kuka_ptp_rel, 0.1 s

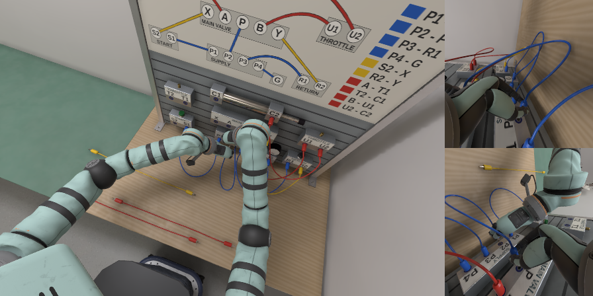R joints 74 16 -7 79 78 -124 -31, 663 -99 191, 57 -28 -77, -1 94 -34, 2, tips 12 30 104, 13 52 105, 6 38 54. L joints 77 21 -48 68 77 -54 -34, 662 -74 87, 58 -8 -81, -1 99 -10, 2, tips 12 -29 105, 13 -51 106, 5 -37 54. Torso joints 183. Base. Camera 255 -115 809, 50 8 -86, 33 -94 11

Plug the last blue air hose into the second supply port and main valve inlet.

R: GRIP(0.3)
L: GRIP(0.0)
